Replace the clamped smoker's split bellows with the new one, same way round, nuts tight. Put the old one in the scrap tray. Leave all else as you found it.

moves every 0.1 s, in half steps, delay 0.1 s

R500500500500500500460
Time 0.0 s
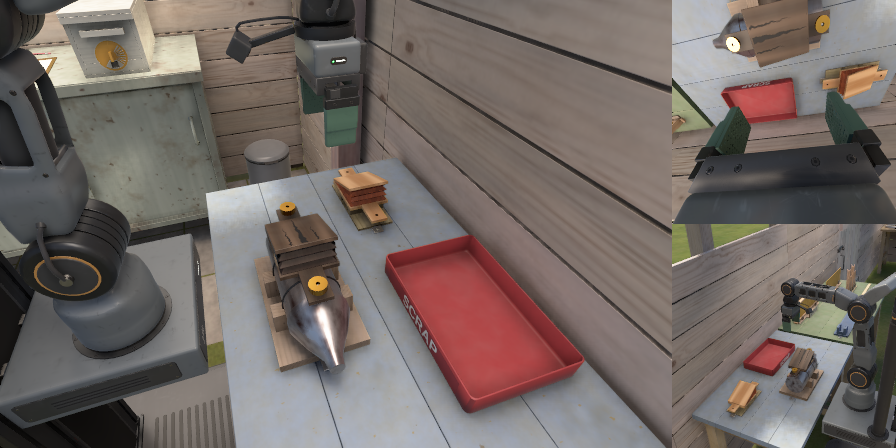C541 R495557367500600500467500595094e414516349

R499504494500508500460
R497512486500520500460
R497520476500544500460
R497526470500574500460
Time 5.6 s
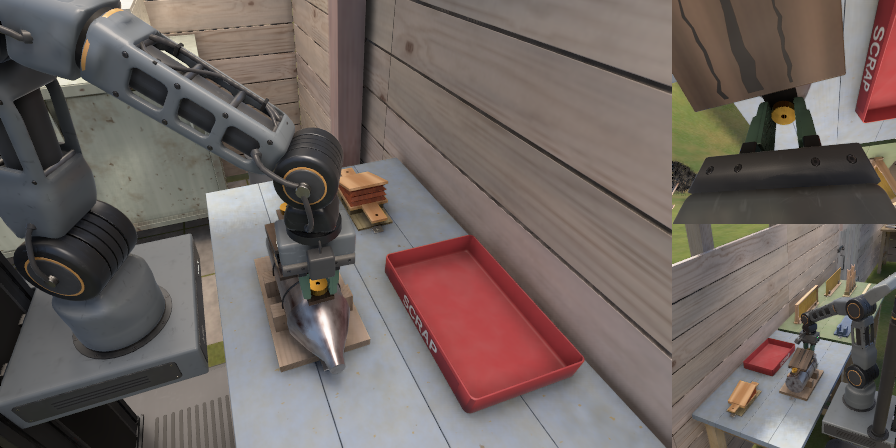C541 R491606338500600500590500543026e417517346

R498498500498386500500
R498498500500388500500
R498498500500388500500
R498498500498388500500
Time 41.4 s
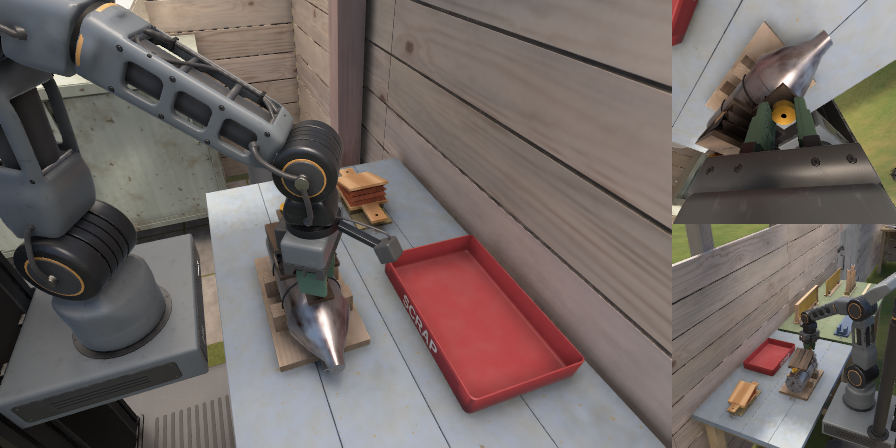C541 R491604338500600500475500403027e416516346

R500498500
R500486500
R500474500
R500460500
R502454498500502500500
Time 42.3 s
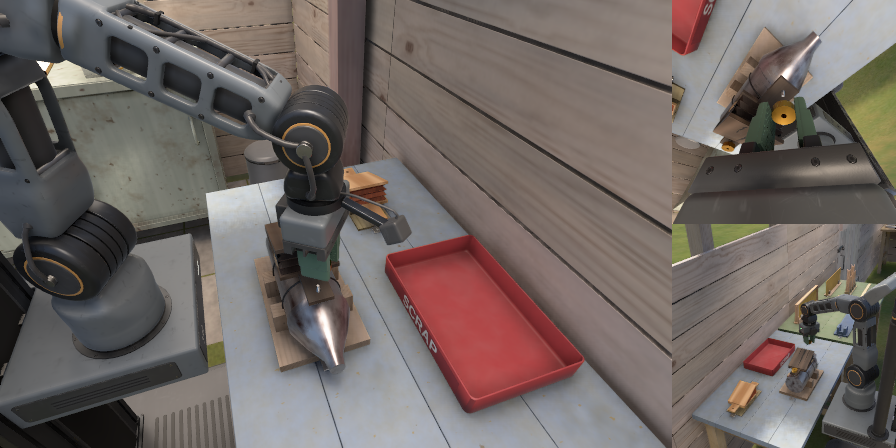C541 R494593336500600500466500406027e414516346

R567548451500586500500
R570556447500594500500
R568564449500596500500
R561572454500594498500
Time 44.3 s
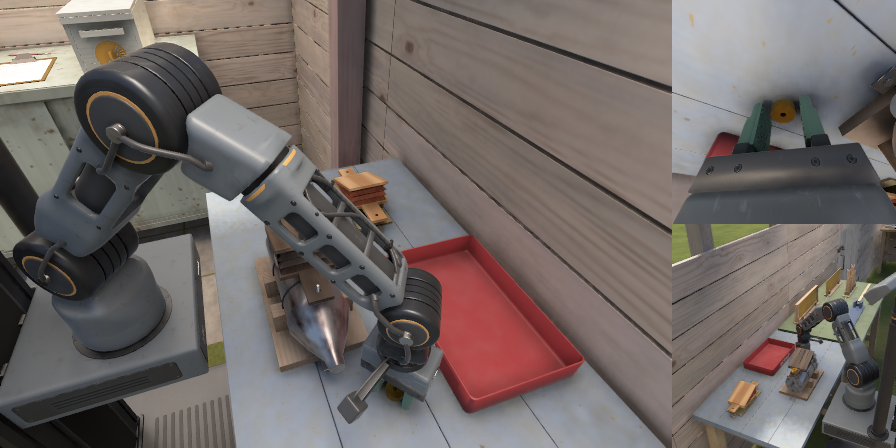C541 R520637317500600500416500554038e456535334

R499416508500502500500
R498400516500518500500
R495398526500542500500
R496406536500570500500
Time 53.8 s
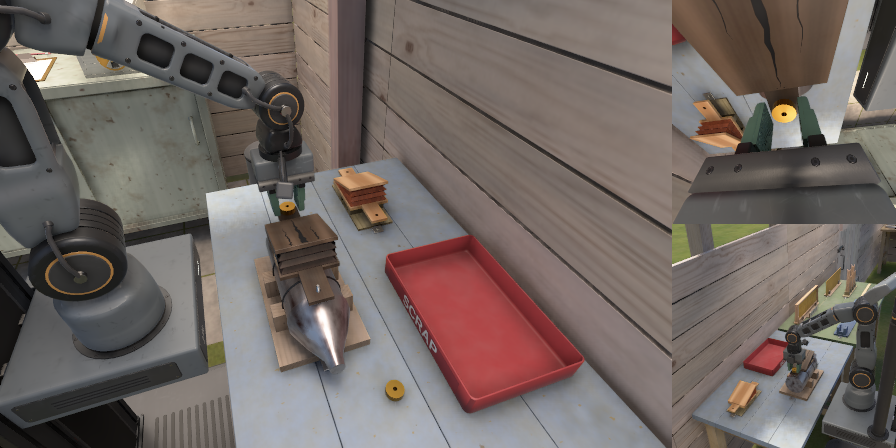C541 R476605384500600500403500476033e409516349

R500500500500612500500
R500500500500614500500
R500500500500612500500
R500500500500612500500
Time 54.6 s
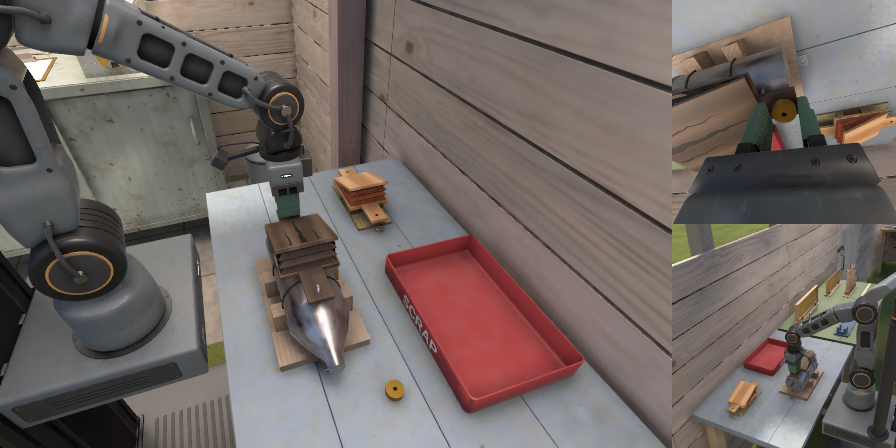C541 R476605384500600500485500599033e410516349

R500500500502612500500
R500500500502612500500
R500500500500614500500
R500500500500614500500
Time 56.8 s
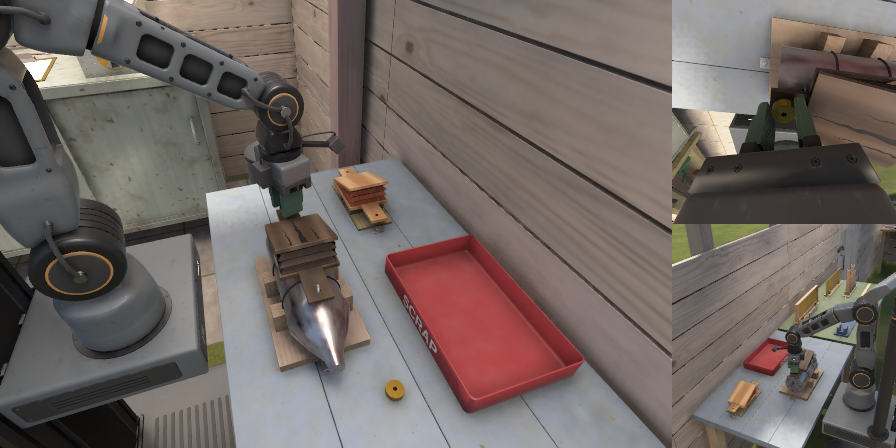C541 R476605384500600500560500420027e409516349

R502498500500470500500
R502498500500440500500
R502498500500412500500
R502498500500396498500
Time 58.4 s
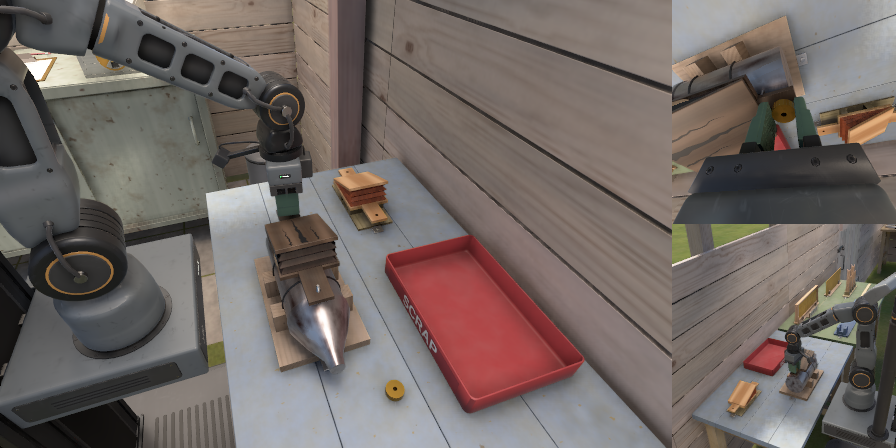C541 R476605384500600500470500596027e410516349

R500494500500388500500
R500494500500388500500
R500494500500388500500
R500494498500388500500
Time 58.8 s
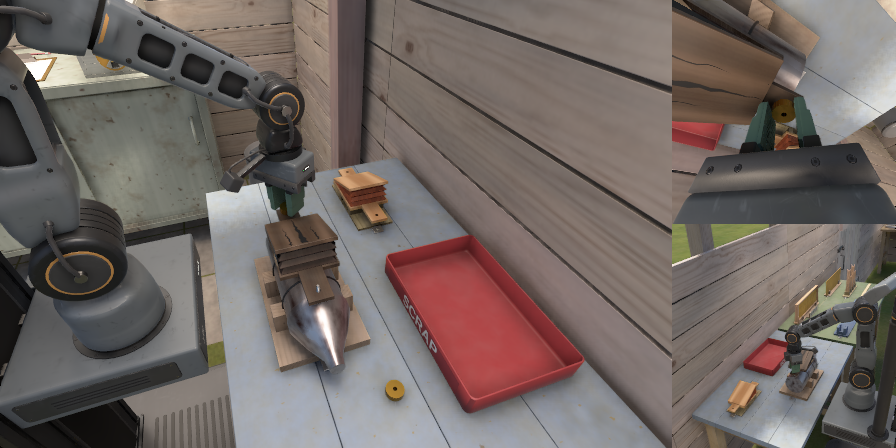C541 R476605384500600500405500532027e410516349

R500494498500390500500
R500494498500388500500
R500494498500388500500
R500494498500388500500
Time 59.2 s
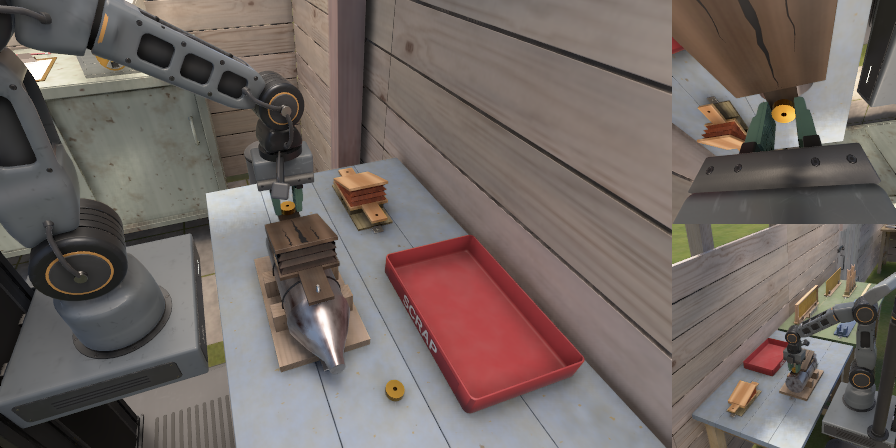C541 R476605384500600500412500453027e409516349

R500494498500386500500
R500492498500388500500
R500492500500388500500
R502492500500392500500
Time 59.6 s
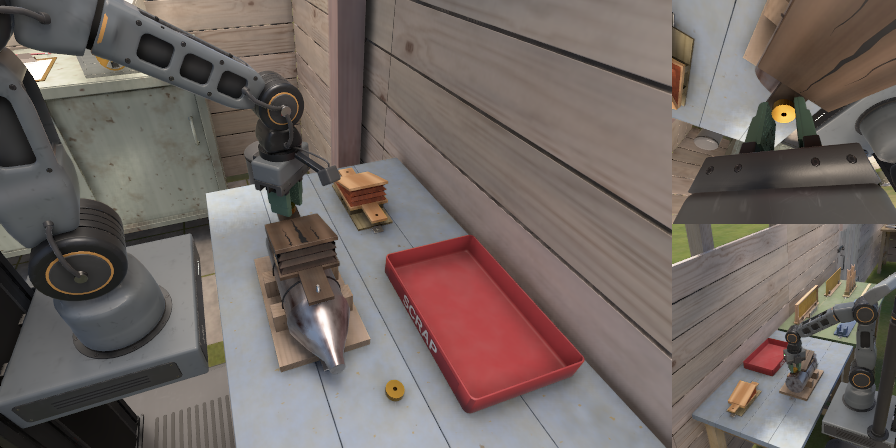C541 R476605384500600500466500406027e409516349

R502492500500404500500
R502492500500424498500
R502492500500454498500
hold
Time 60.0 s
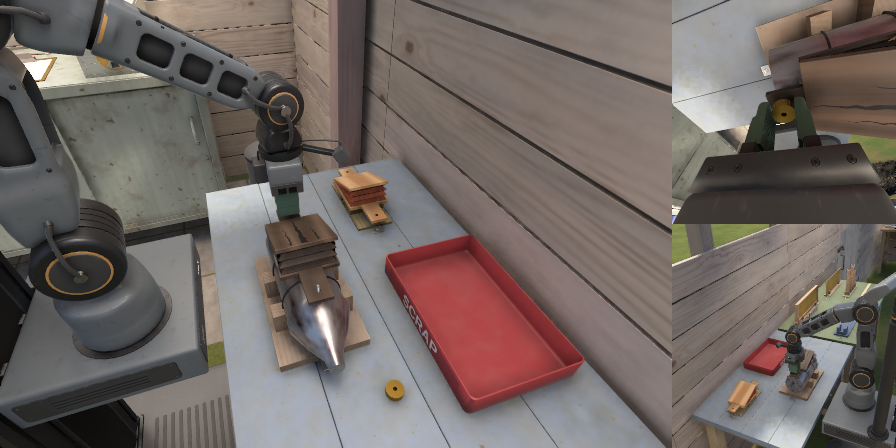C541 R476605384500600500529500404027e409516349

hold
hold
R502492500500500500510
R502492500500500500506
hold
R502492500500502498500
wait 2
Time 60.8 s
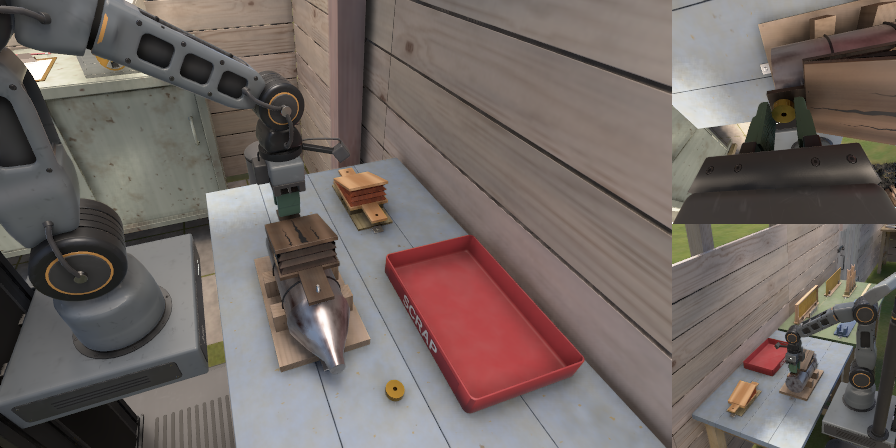C541 R476605384500600500533500406027e409516349

hold
hold
R498502500500518500500
R498502500500546500500
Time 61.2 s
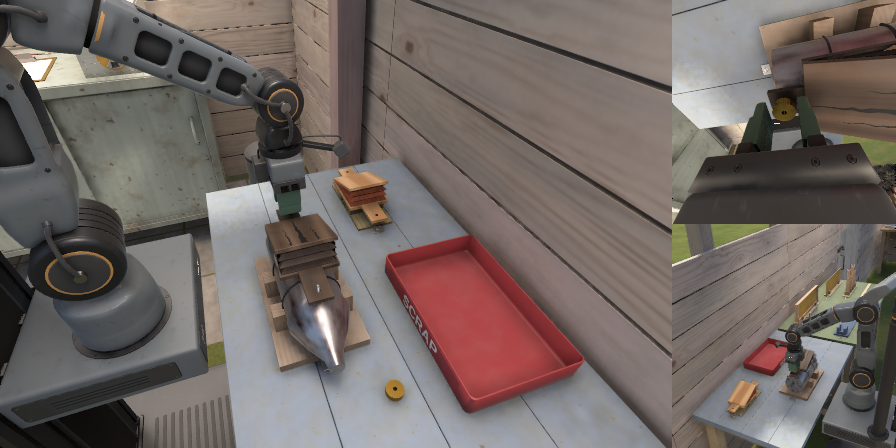C541 R476603384500600500532500405033e409516349

R498502500500574500500
R500502500500596502500
R500500498500608500500
R500500498500612500500
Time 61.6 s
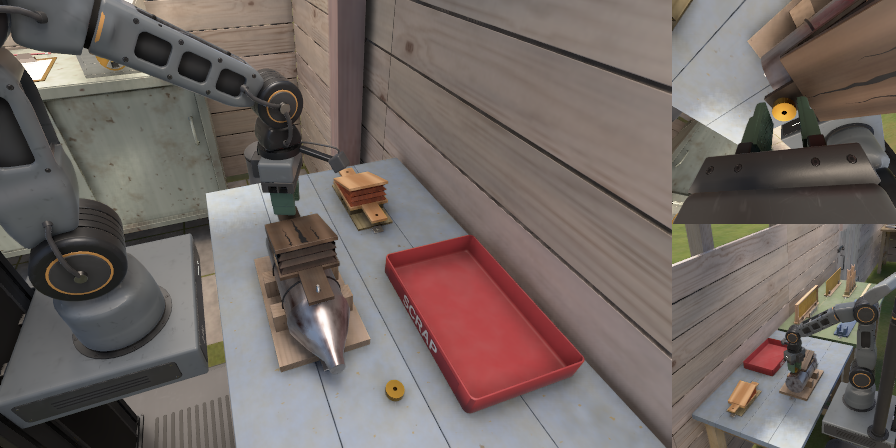C541 R476604384500600500472500404033e409516349

R500500500500610500500
R500500500500612500500
R500500500500614500500
R500500500502614500500
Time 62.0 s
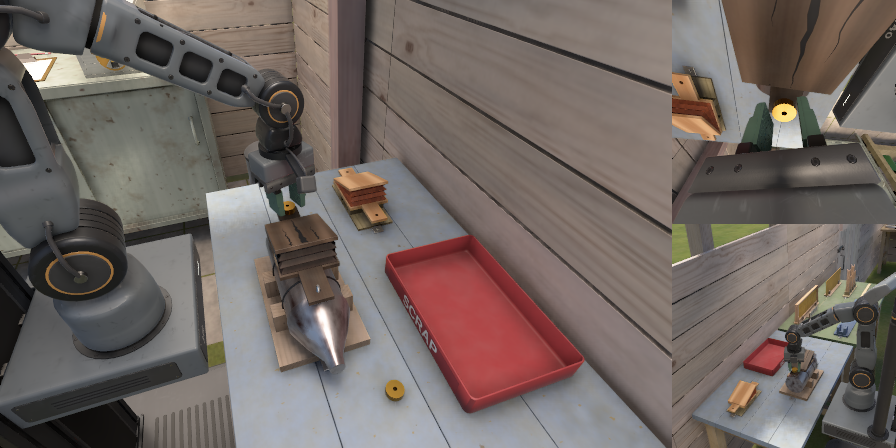C541 R476604384500600500411500455033e409516349

R500502500502612500500
R500502500500612500500
R500500500500614500500
R500500500500610500500
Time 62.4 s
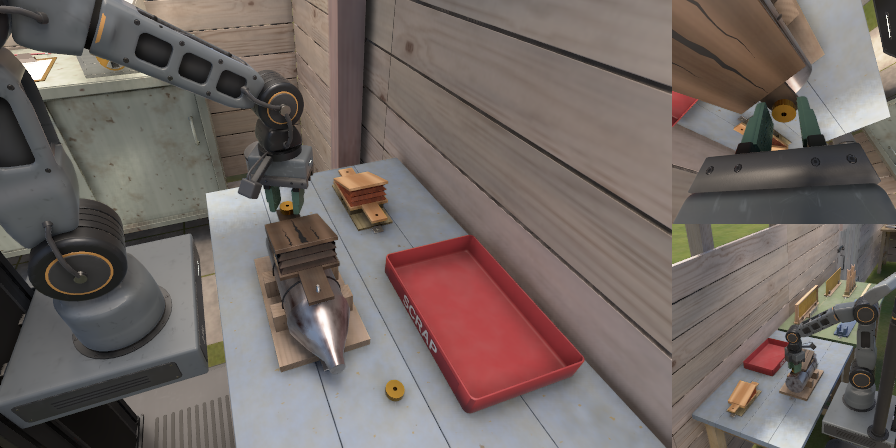C541 R476604384500600500407500537033e409516349

R500500500500612500500
R500500500500612500500
R500500500500612500500
R500500500500612500500
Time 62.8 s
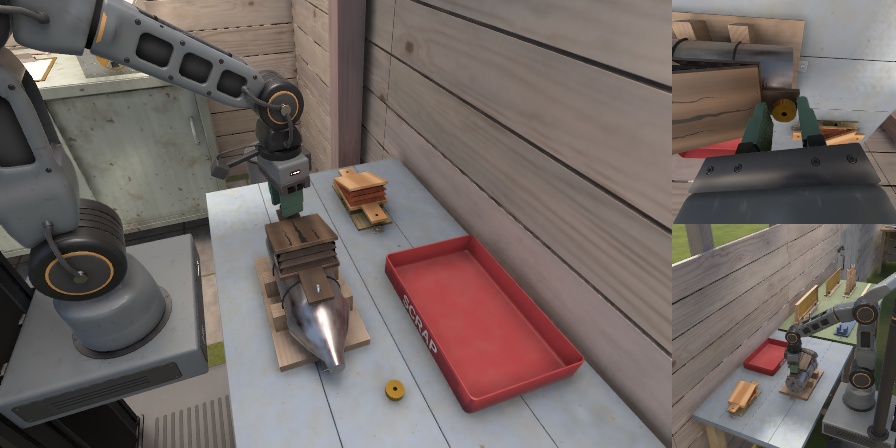C541 R476604384500600500455500589033e409516349

R500500500502612500500
R500500500502612500500
R500500500500610500500
R500500500500614500500
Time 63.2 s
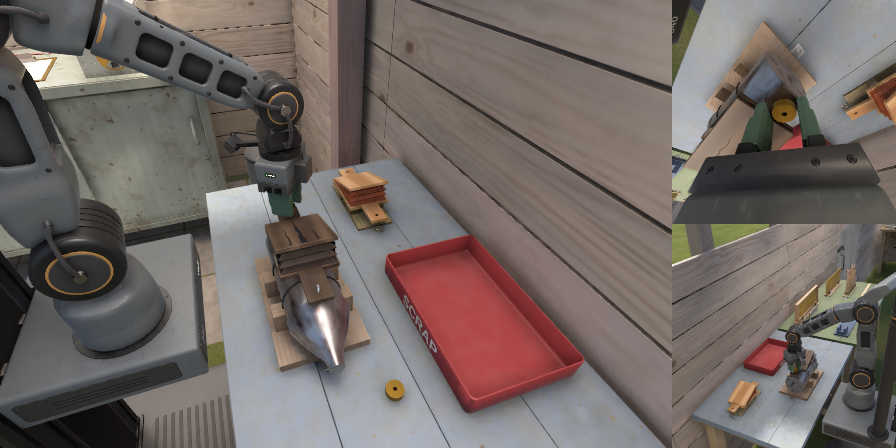C541 R476604384500600500546500589033e409516349

R500502500500612500500
R500502500500610500500
R502500500500614500500
R500498500500612500500
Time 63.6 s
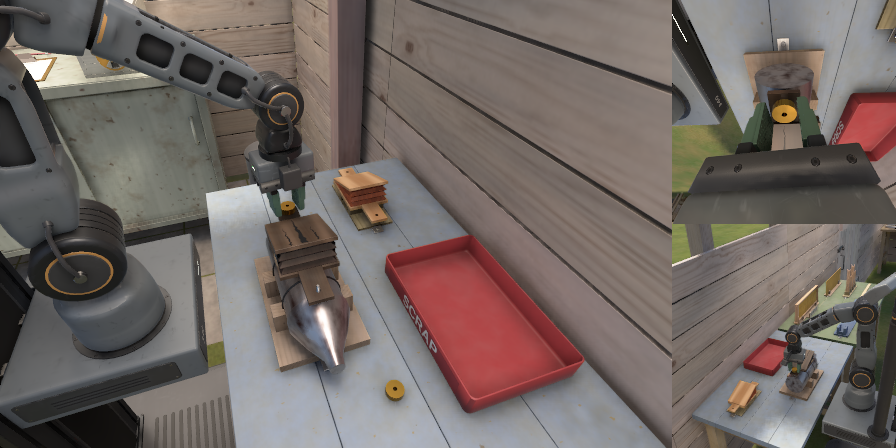C541 R476605384500600500593500536033e409516349

R500500500500612500500
R500500500500612500500
R500500500500602500500
R500500500500588498500
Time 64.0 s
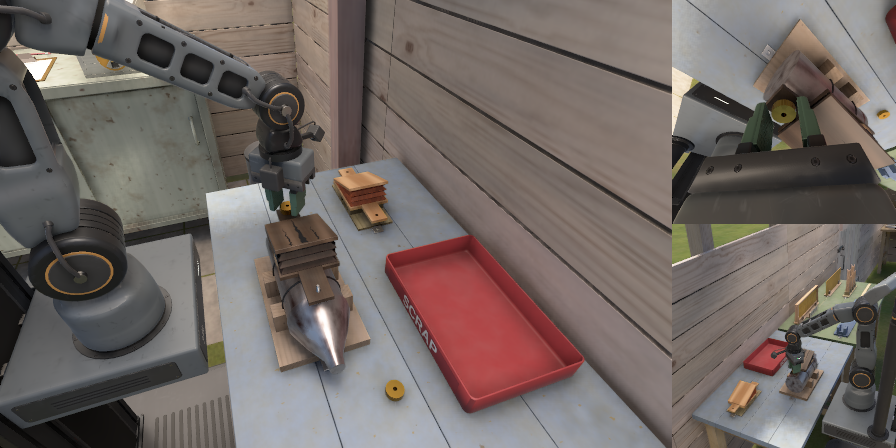C541 R476605384500600500589500455033e410516349

R500500500500562498500
R500500500500528500500
hold
R500500500500500500500
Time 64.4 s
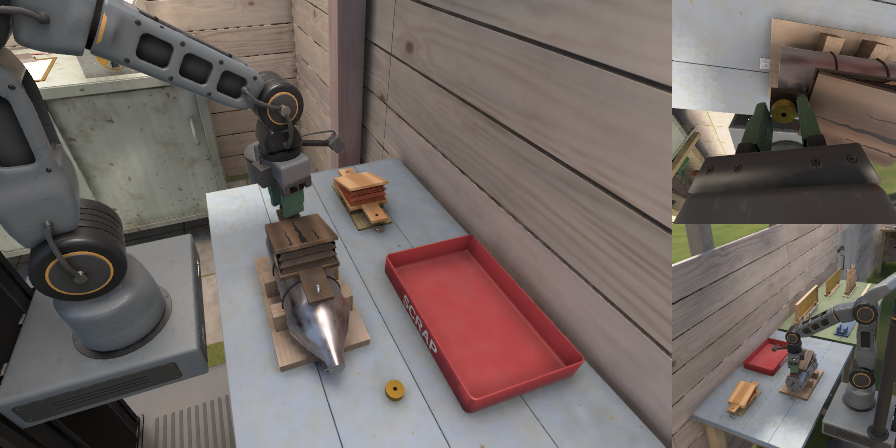C541 R476605384500600500560500420033e409516349

hold
hold
R500500500500500500467
hold
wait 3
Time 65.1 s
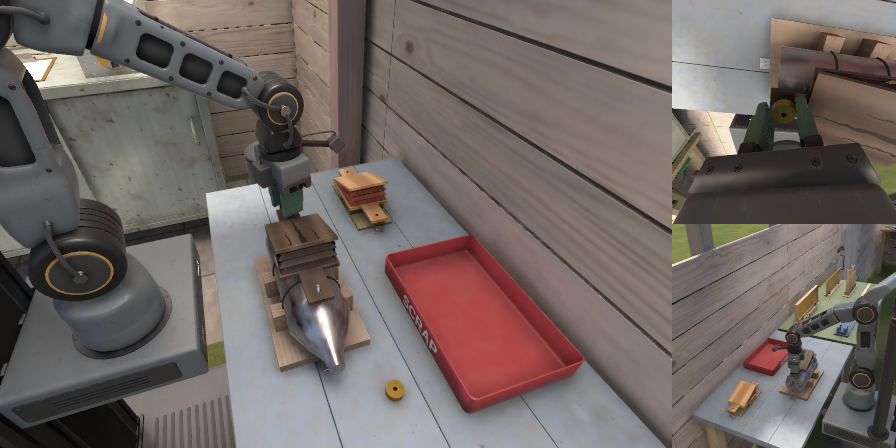C541 R476605384500600500560500420027e409516349

hold
R500500500500482500500
R500498500500454500500
R500498500500426500500
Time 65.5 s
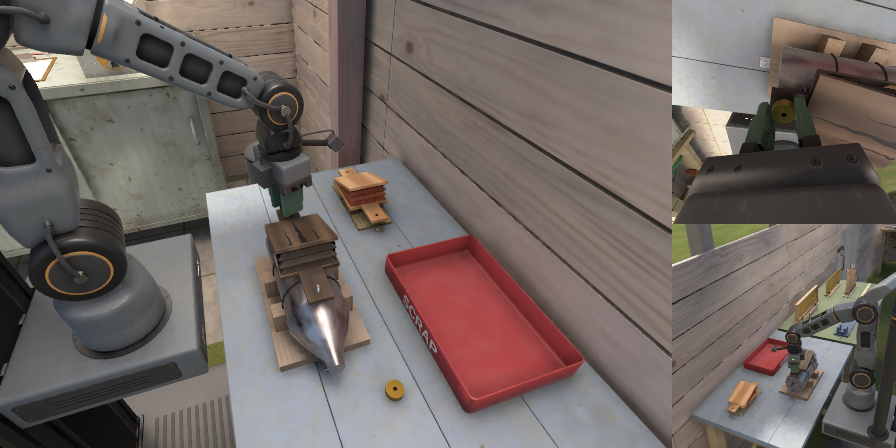C541 R476605384500600500567500426027e409516349

R500498500500404500500
R500498500500392500500
R500498500500388500500
R500498500500388500500
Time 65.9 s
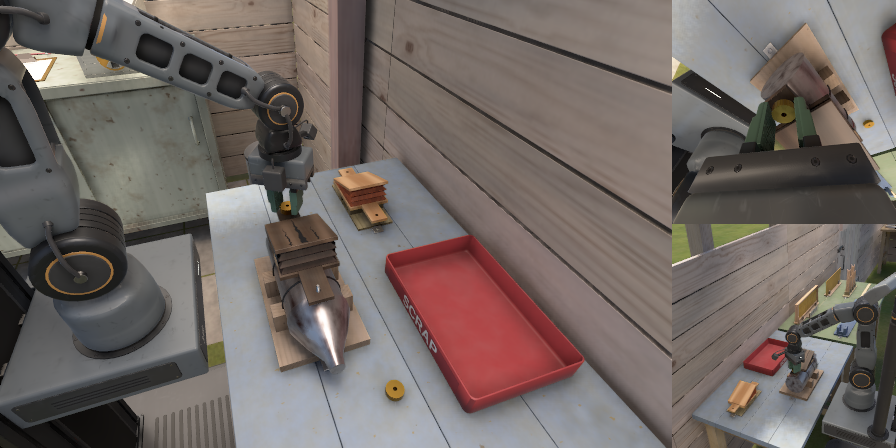C541 R476605384500600500600500499027e409516349

R500498500500388500500
R500498500500386500500
R500498500498386500500
R500496500498388500500
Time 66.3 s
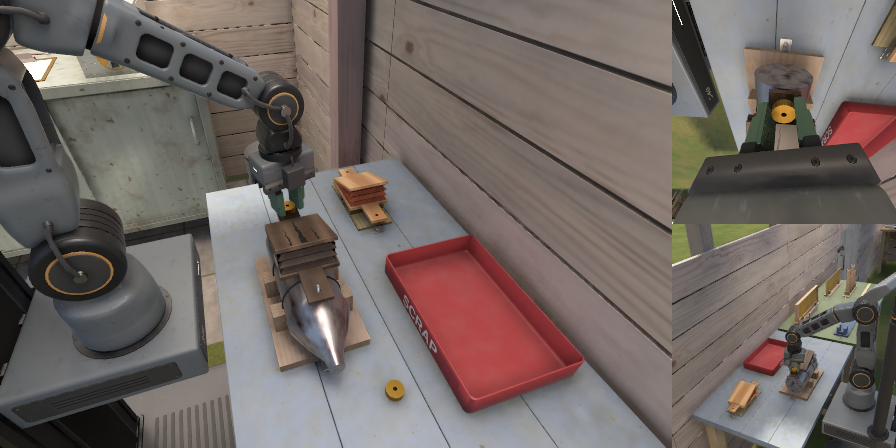C541 R476605384500600500575500566027e409516349

R500496500500386500500
R500496500500388500500
R500496500498388500500
R500496500498388500500
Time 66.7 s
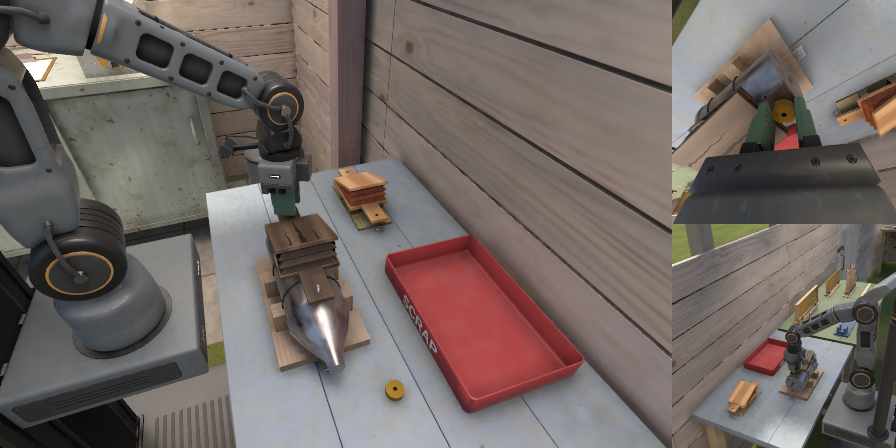C541 R476604384500600500501500600027e409516349

R500496500500388500500
R500496500498388500500
R500496500498388500500
R500494500500388500500
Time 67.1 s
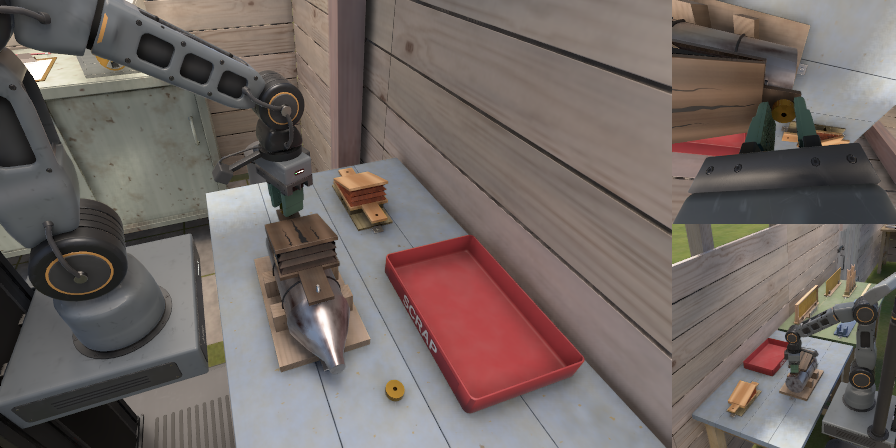C541 R476604384500600500427500568027e409516349

R500494500500388500500
R500494500500388498500
R500494500500388498500
R500494500500388500500
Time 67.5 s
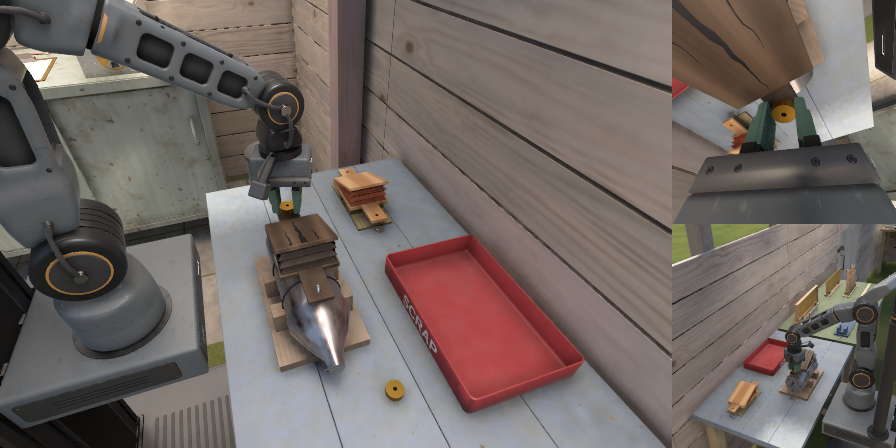C541 R476604384500600500400500492027e409516349

R500494500500386500500
R500494500500390498500
R500494500500386498500
R500494500500386500500
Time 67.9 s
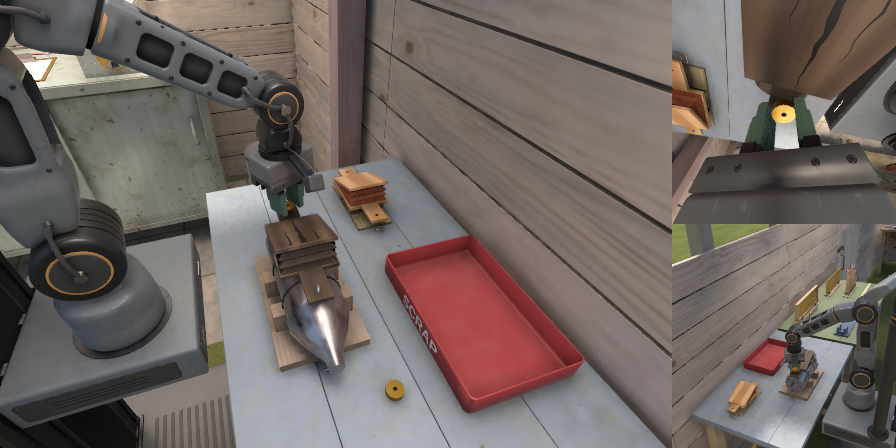C541 R476604384500600500439500421027e409516349

R500492500500388500500
R500492500500398500500
R500492500500412500500
R500492500500440500500
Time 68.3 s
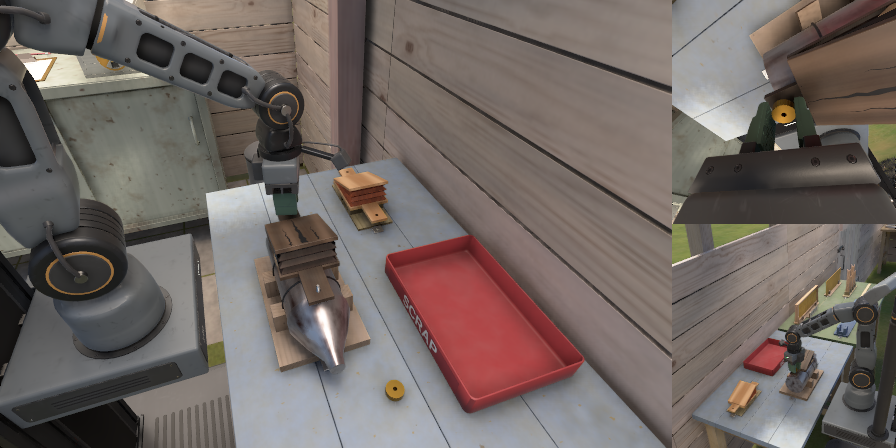C541 R476604384500600500520500402027e409516349

R500492500500472498500
hold
hold
R500492500500500500510
R500492500500500500506
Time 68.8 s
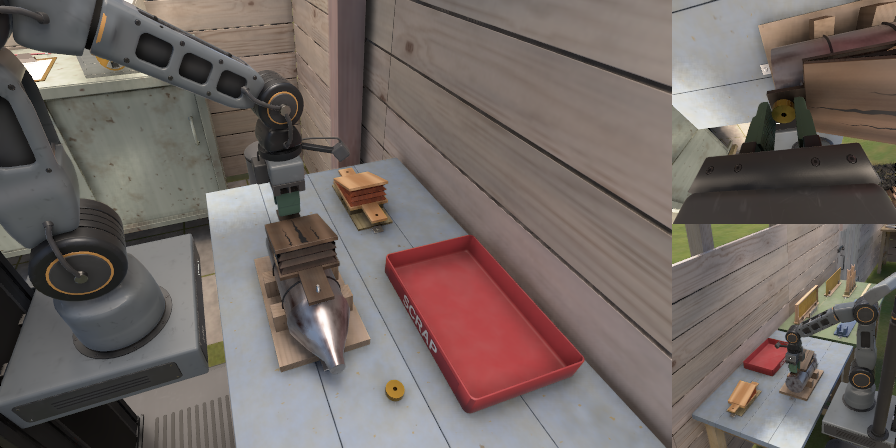C541 R476604384500600500532500405027e409516349

hold
hold
R500502500500504502500
R500504500500530500500
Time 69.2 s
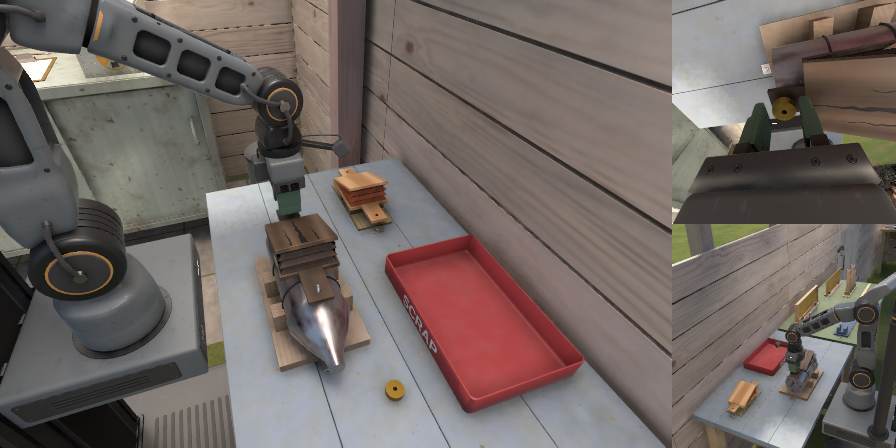C541 R476603384500600500533500405037e409516349

R500502498500560500500
R498500498500588500500
R500500500500604500500
R500502500500610500500
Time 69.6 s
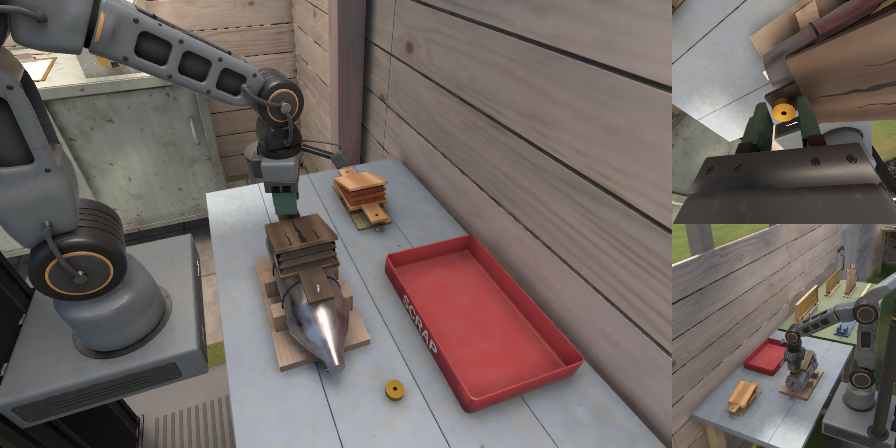C541 R476603384500600500483500401033e409516349

R500502500500612500500
R500500500500610500500
R500500500502612500500
R500500500502612500500
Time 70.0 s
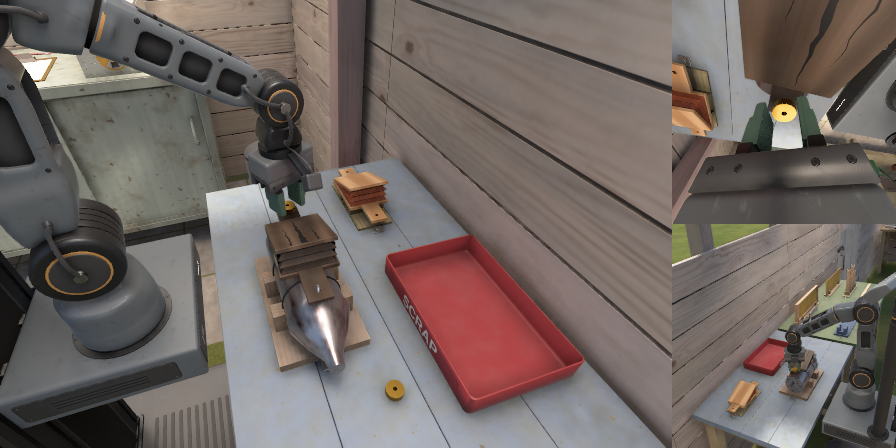C541 R476604384500600500422500438033e409516349

R500500500500612500500
R500500500500612500500
R500502500500612500500
R500502500500612500500
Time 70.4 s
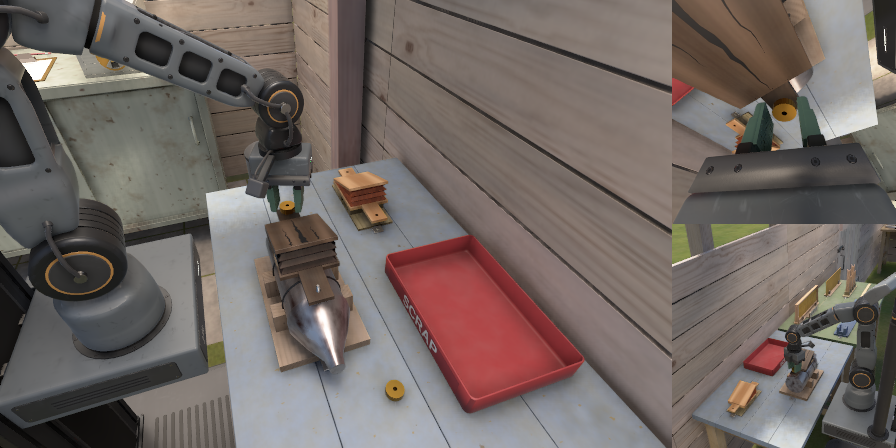C541 R476604384500600500403500526033e409516349

R500500500500614500500
R500500500502614500500
R500500500502610500500
R500500500500610500500
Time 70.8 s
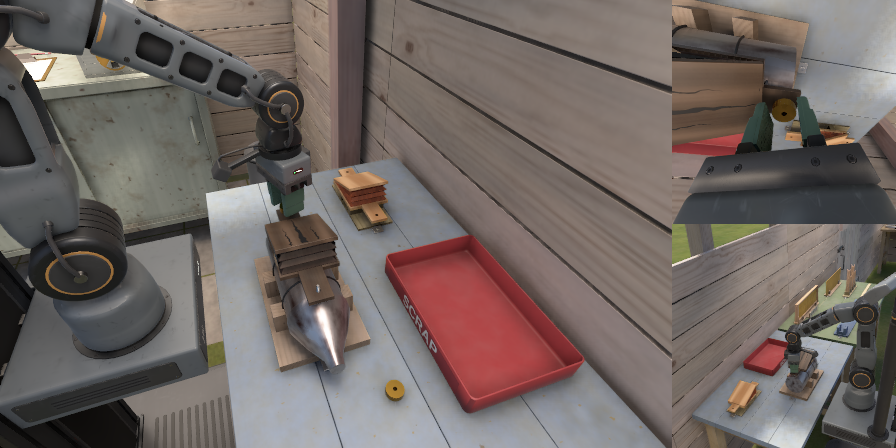C541 R476604384500600500446500584033e409516349

R500500500500612500500
R500500500500612500500
R500500500500612500500
R500500500502612500500
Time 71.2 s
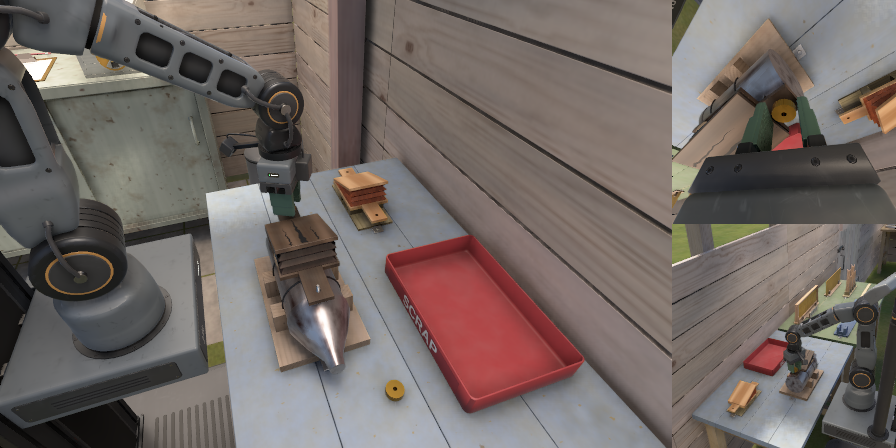C541 R476604384500600500535500594033e409516349

R500502500502612500500
R500502500500612500500
R500500500500612500500
R500500500500612500500
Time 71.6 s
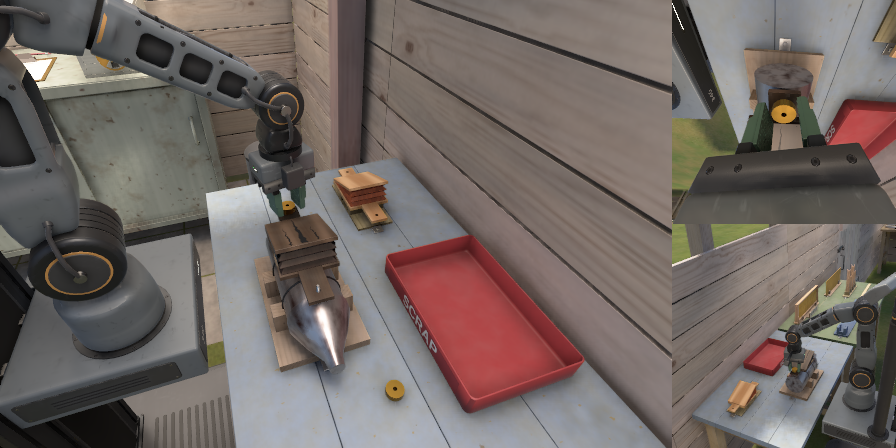C541 R476604384500600500589500546033e409516349

R500500500500612500500
R500500500500612500500
R500500500500608500500
R500500500500596500500
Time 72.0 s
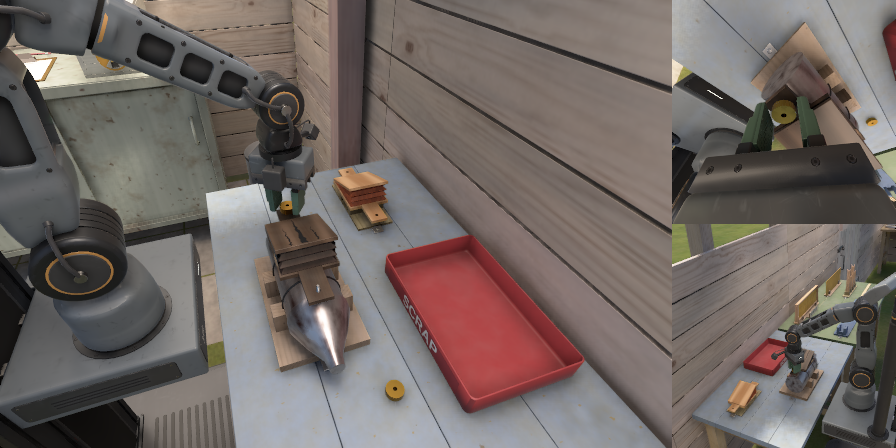C541 R476604384500600500594500465033e409516349

R500500500500578500500
R500500500500544500500
hold
R500500500500502500500
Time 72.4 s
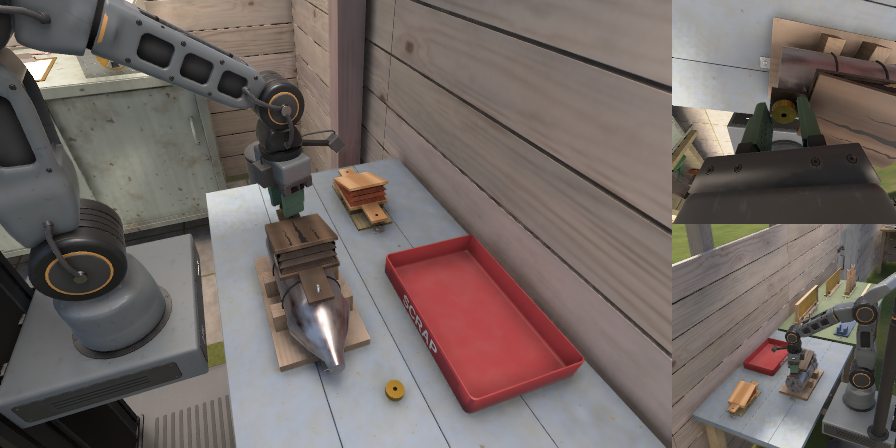C541 R476604384500600500560500420033e410516349

hold
hold
R500500500500500500467
hold
hold
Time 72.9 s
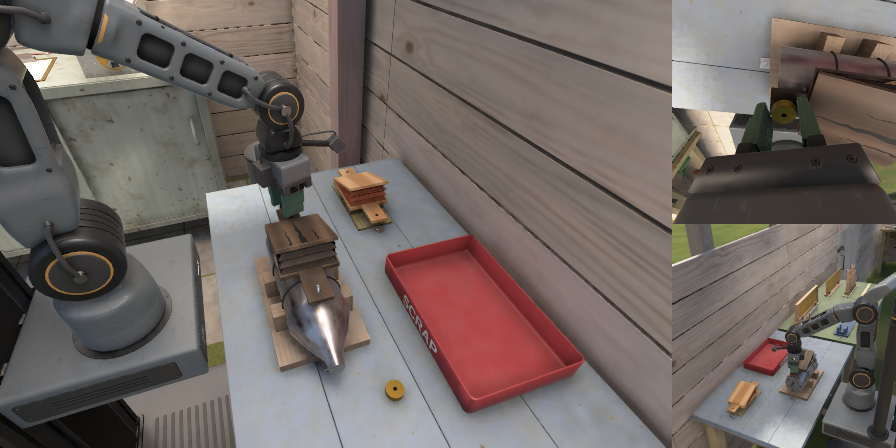C541 R476605384500600500560500420033e409516349

hold
hold
hold
R500500500500494500500
R500500500500470500500
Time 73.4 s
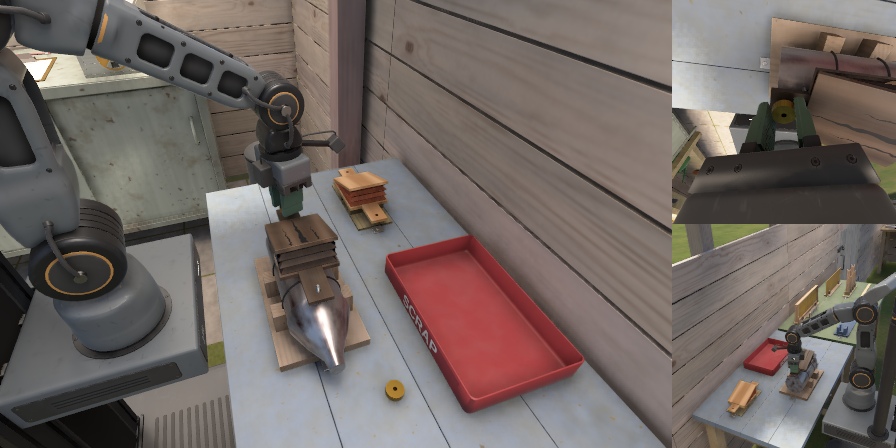C541 R476605384500600500560500420026e409516349

R500500500500440500500
R500500500500412500500
R500500500500396500500
R500498500500390500500
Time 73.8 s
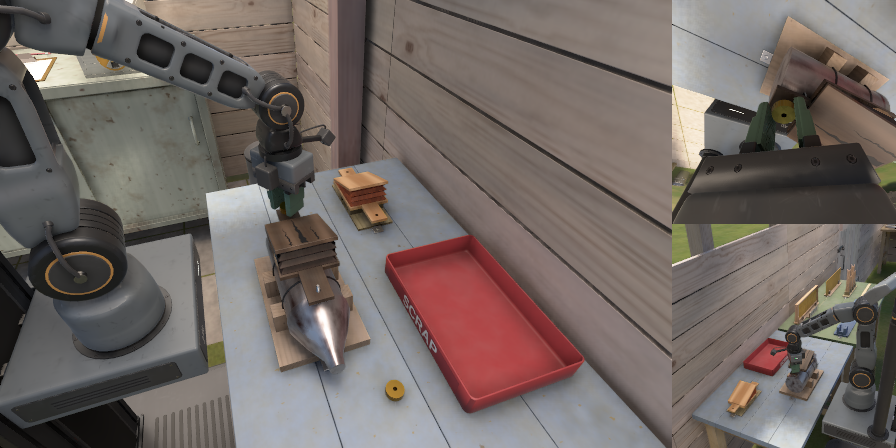C541 R476604384500600500587500451026e409516349

R500498500500388500500
R500498500500388500500
R500498500500386500500
R500498500500388500500
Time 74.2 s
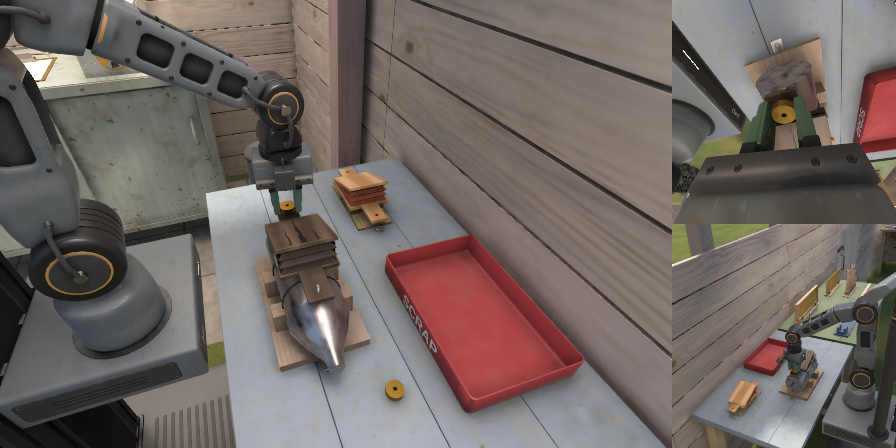C541 R476604384500600500596500530026e409516349

R500498500500388500500
R500498500500388500500
R500498500500388500500
R500496500500388500500
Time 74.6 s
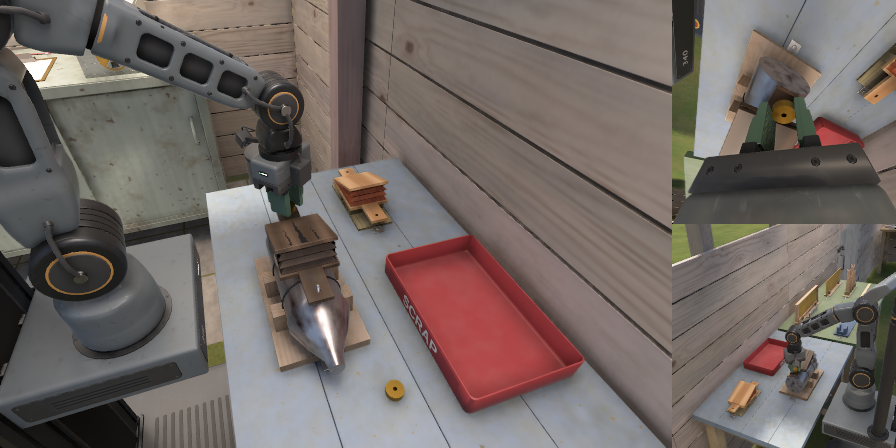C541 R476604384500600500541500591026e409516349

R500496500500388500500
R500496500500390500500
R500496500500386500500
R500496500500386500500
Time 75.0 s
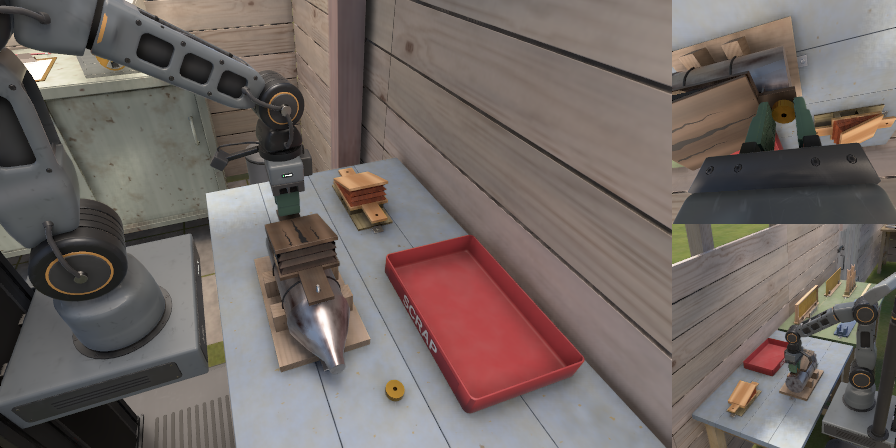C541 R476604384500600500462500592026e409516349

R500496500500386500500
R500496500500386500500
R500496500500388500500
R500496500500388500500
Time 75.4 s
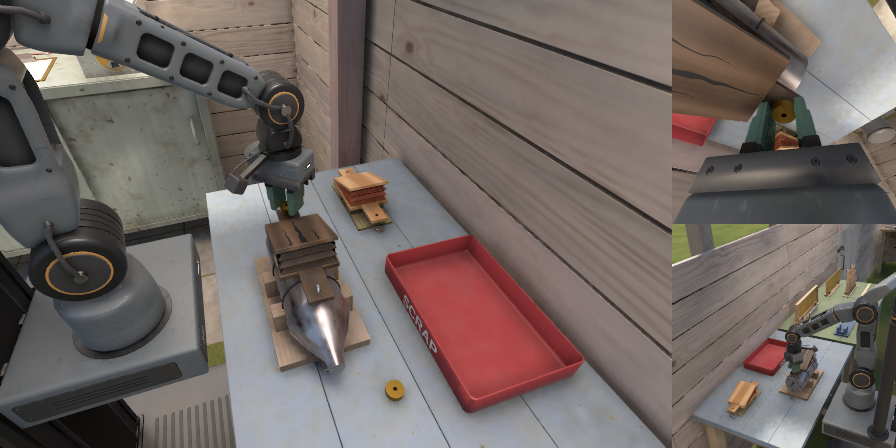C541 R476604384500600500406500533026e409516349

R500494500500388500500
R500494500500386498500
R500494500500386498500
R500494500500386500500
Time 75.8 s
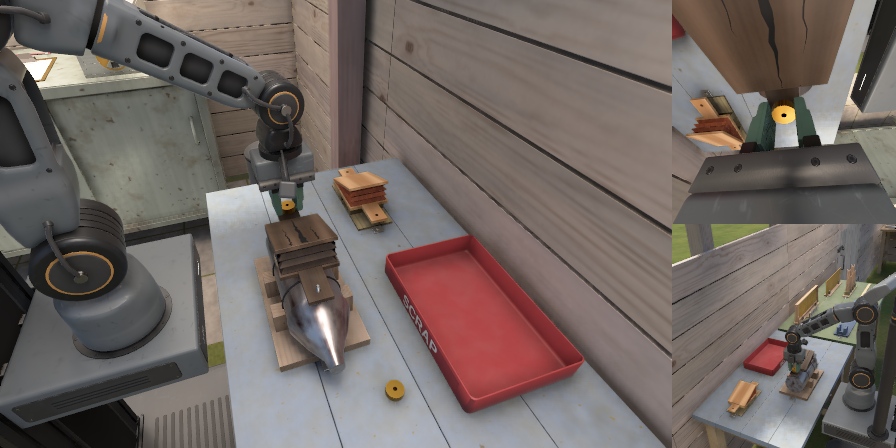C541 R476604384500600500412500453026e409516349

R500494500500388500500
R500494500500388500500
R500494500500392500500
R500494500500404498500
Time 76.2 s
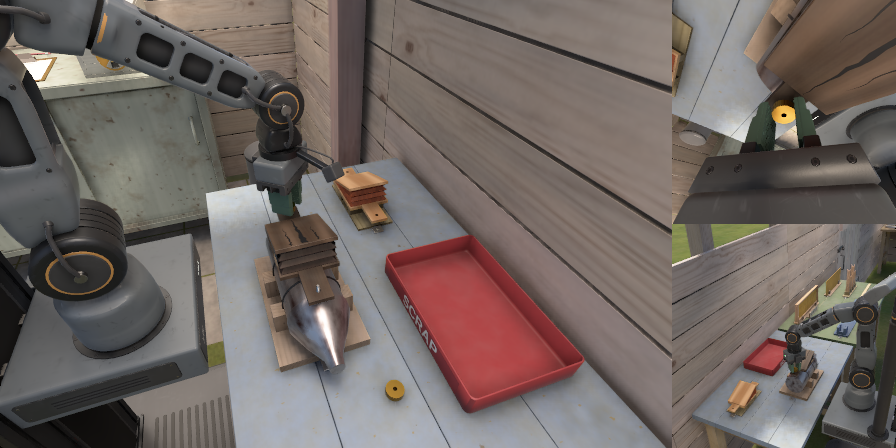C541 R476604384500600500487500401026e409516349

R500494500500424498500
R500494500500454500500
hold
hold
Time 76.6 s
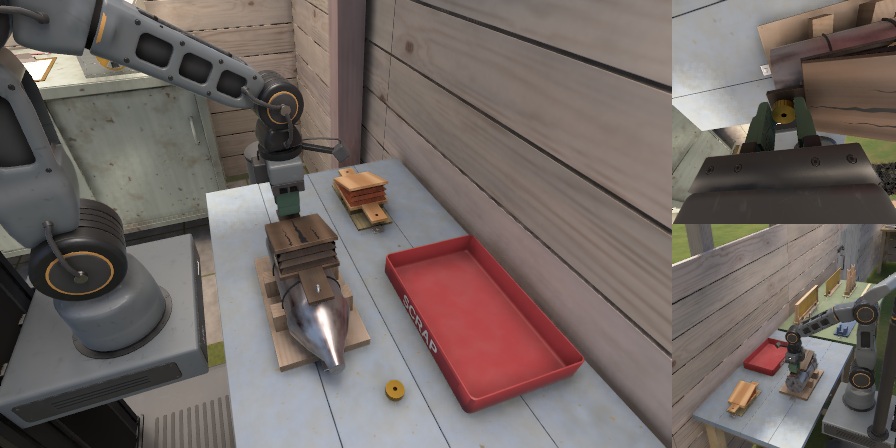C541 R476604384500600500531500405026e409516349

R500494500500500500500
R500494500500500500510
R500494500500500500507
hold
hold
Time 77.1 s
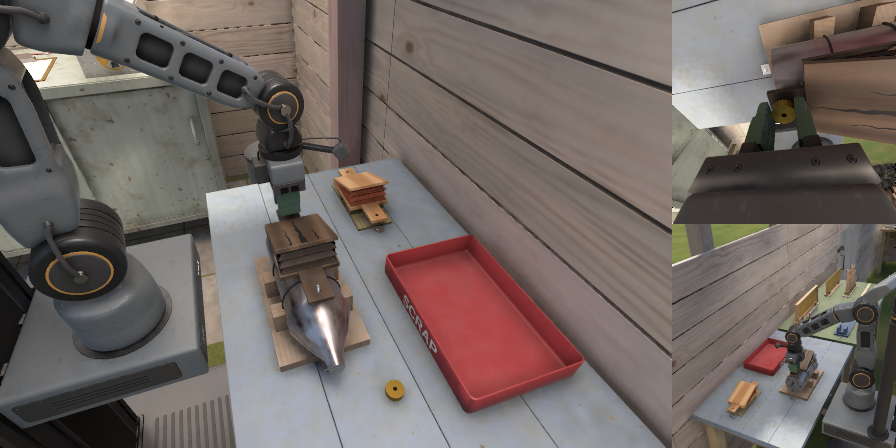C541 R476604384500600500533500405032e409516349

R498500498500506500500
R500502500500530500500
R500502500500560500500
R500502500500586500500
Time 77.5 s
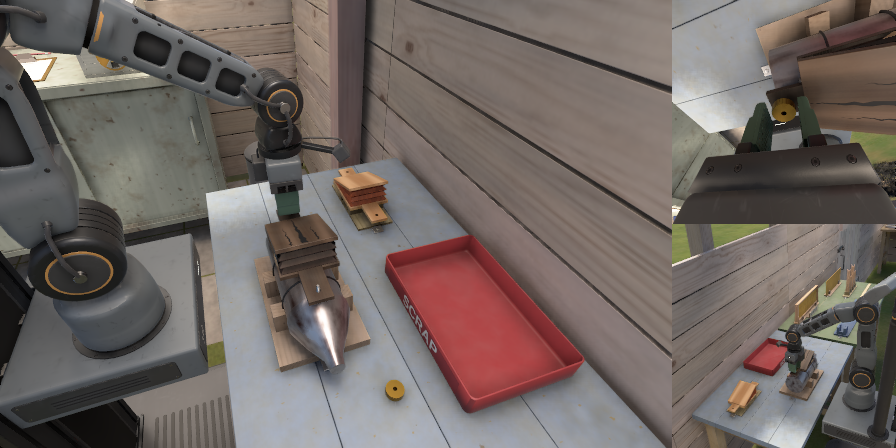C541 R476603384500600500518500402033e409516349

R498500500500604500500
R500500500500610500500
R500500500500612500500
R500500498500612500500
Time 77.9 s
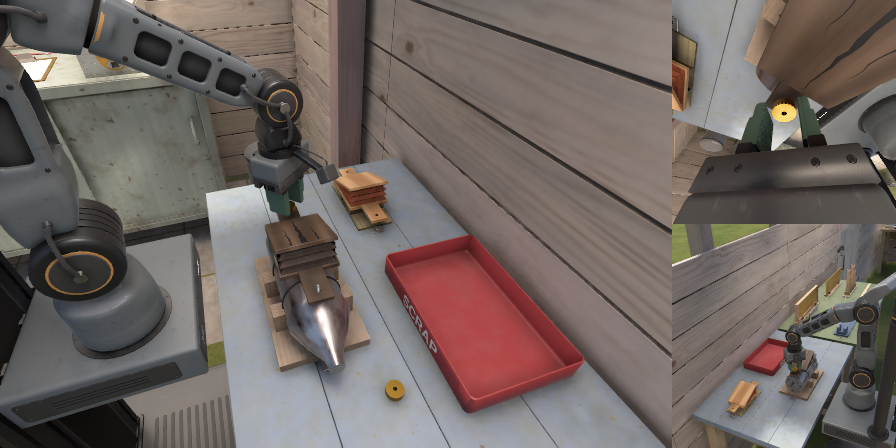C541 R476604384500600500436500423033e409516349

R500500500502612500500
R500502500502614500500
R500502500500612500500
R500500500500612500500
